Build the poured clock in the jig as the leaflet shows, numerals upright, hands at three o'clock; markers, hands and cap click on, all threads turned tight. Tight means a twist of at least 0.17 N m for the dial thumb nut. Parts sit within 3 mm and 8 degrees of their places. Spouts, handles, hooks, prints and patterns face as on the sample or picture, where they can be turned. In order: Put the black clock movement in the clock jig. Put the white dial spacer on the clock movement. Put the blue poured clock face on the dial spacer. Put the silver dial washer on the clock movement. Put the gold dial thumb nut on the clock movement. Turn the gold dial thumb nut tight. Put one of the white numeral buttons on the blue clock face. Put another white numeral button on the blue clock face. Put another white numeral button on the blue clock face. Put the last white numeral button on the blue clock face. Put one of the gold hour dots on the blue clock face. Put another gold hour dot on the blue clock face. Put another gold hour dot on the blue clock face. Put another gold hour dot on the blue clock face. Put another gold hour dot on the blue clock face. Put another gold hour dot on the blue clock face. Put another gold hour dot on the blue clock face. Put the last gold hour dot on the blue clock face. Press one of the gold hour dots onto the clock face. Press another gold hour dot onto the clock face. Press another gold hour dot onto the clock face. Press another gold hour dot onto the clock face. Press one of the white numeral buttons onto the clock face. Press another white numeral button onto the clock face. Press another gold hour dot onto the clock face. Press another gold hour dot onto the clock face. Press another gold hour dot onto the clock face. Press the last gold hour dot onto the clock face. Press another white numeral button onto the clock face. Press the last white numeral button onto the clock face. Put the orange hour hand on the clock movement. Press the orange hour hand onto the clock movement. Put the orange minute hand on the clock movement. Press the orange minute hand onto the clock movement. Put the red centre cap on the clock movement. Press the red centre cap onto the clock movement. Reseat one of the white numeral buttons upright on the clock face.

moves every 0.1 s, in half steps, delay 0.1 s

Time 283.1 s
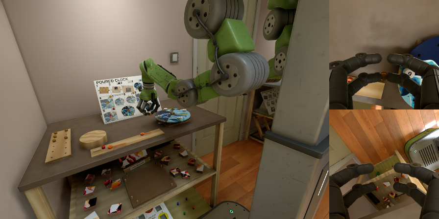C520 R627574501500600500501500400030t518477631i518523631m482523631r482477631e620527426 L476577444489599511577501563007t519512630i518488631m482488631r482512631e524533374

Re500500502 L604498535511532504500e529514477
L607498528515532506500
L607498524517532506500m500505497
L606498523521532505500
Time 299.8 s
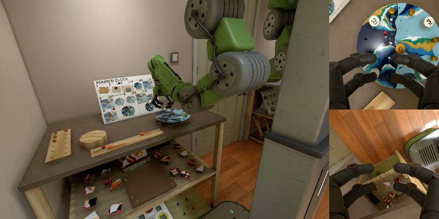C520 R627574502500600500501500400030t518477631i518523631m482523631r482477631e620527426 L494572452509596527596500471023t519520631i518481631m482480631r482519630e526538373

L404478478506500499500
L407478471510498499500
L413476456516496498500
L420474441522494497500
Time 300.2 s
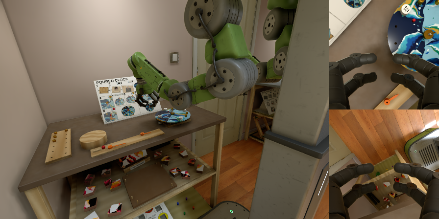C520 R627574501500600500501500400030t518477631i518523631m482523631r482477631e620527426 L473567448510595531595499470023t519520631i518481631m482480631r482519630e517536377

L431476433523490494500
L444478436523490494500
L460484449518492497500
L475490467510496499500
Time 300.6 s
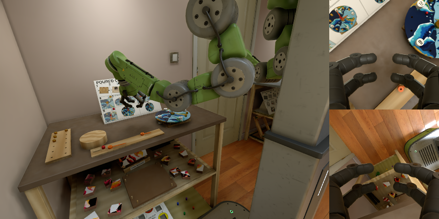C520 R627574501500600500501500400030t518477631i518523631m482523631r482477631e620527426 L458562435512587547597500476023t519520631i518481631m482480631r482519630e513535371

L490494485504498499500
L497498496
hold
hold
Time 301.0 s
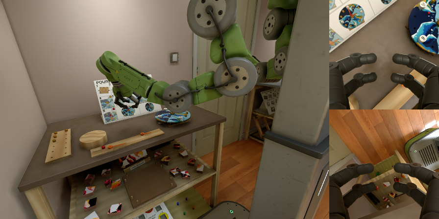C520 R627574501500600500501500400030t518477631i518523631m482523631r482477631e620527426 L454560431511585552598500478023t519520631i518481631m482480631r482519630e512535370

L502498498
hold
R502504498 L502502498e498508500
R502516498e500520502 L502516498e496524501
R500532500e500534502 L502532500e498538500
